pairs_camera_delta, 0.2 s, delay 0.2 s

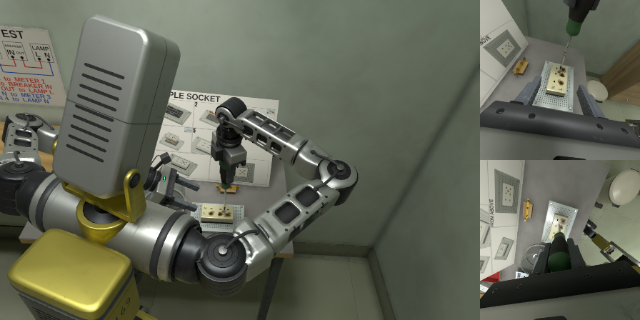R -37 40 1015, -8 74 67, 47 62 -63, 29. L -137 111 1083, 84 40 36, -1 68 -74, 70. Base. Camera 925, 8 -73 -68

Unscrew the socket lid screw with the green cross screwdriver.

R: position x=+0 y=-1 z=+1 rotation rx=-4.3 ry=+40.7 rz=+38.2 grip=-29 | L: position x=+0 y=+0 z=+0 rotation rx=+0.0 ry=+0.0 rz=+0.1 | base forward=+0 left=+0 turn_left=+0.0
